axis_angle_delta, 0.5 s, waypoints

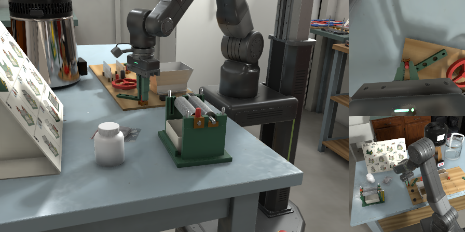R 478 129 868, 0 0 -100, 29 -96 0, 12. Base. Camera 823 1241 1256, -35 -86 -36, -93 37 3

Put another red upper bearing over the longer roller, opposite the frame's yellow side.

position: 0.0 0.2 1.8; rotation: -0.09 0.24 -0.97 0.5; gripper: 0.0
base: 0.0 0.0 0.0
